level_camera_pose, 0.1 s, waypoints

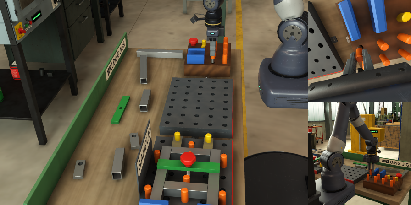R 204 731 1514, 0 100 0, 17 0 98, 18. Base. Camera 842, -3 54 84, 100 6 0
R551683629500600500517500598018 B500500500

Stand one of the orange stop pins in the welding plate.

R535674601500600500517500599009
